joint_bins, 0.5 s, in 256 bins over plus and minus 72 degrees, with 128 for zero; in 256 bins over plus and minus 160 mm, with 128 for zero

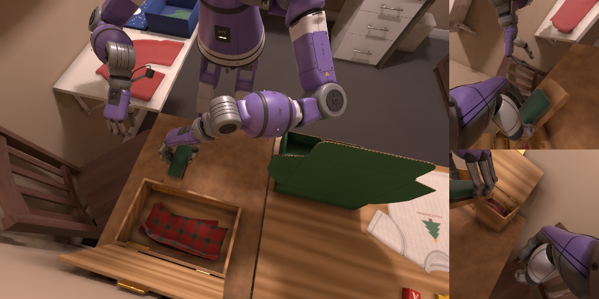R joints 20 50 -16 138 20 -79 44, 401 -224 902, 7 0 -100, 100 0 7, 22, tips 15 28 124, 21 65 125, 4 65 125, -12 66 122. L joints 71 32 -60 108 63 -60 -36, 474 -19 930, 34 -6 -94, 2 100 -6, 38, tips 15 -21 124, 21 -74 125, 4 -75 125, -12 -74 122. Torso joints 461. Base. Camera 733 158 1527, -47 -8 -88, -24 97 3

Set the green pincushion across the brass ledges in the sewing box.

128 128 128 128 128 128 128 59 128 128 128 128 128 128 128 128 128 128 128 128 144 99 129 69 143 130 96 64 127 128 128 128 128 128 128 128 128 128 128 128 128 128 128 128
